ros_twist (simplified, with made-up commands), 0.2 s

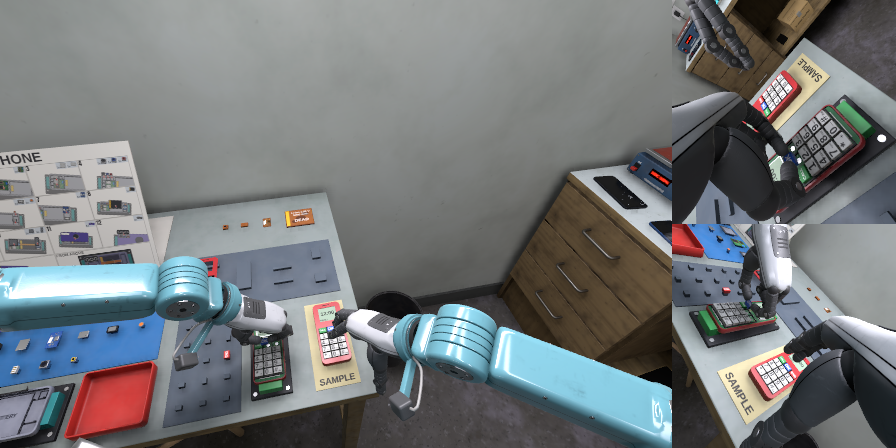R 349 51 908, -11 14 -98, 57 82 6, 96, tips 15 -12 123, 21 106 124, 4 106 125. L 354 226 865, 4 15 -99, -47 87 11, 3, tips 18 -33 107, 18 -58 109, 7 -45 63. Base. Camera 119 22 1455, 68 19 -71, 27 -96 0

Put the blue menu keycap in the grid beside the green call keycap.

right_twist: {linear: {x: 0.000, y: 0.000, z: 0.000}, angular: {x: 0.00, y: 0.00, z: 0.00}}
right_gripper: {position: 0.096}
right_thumb: {thumb_x: 0.000, thumb_y: 0.000, thumb_z: 0.000}
right_index: {index_x: 0.000, index_y: 0.000, index_z: 0.000}
right_middle: {middle_x: 0.000, middle_y: 0.000, middle_z: 0.000}
left_twist: {linear: {x: 0.008, y: -0.011, z: -0.014}, angular: {x: 0.06, y: -0.03, z: -0.01}}
left_gripper: {position: 0.000}
left_thumb: {thumb_x: 0.000, thumb_y: 0.000, thumb_z: 0.000}
left_index: {index_x: 0.000, index_y: 0.000, index_z: 0.000}
left_middle: {middle_x: 0.000, middle_y: 0.000, middle_z: 0.000}
cmd_vel: {linear: {x: 0.000, y: 0.000}, angular: {z: 0.00}}
